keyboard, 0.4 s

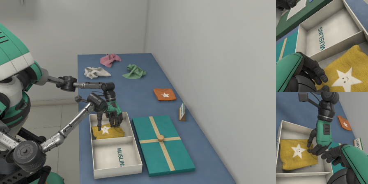R -118 786 978, 0 100 0, 32 0 95, 91, tips 15 -6 124, 21 100 126, 4 100 125, -12 101 121, -28 100 105. L -93 924 1132, 0 100 0, -45 0 89, 7, tips 16 -38 122, 21 -58 124, 4 -62 125, -13 -64 122, -28 -67 109. Base. Camera 990, 4 52 85, 100 -7 0

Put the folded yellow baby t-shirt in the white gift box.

L> a4 r1 s3 z12
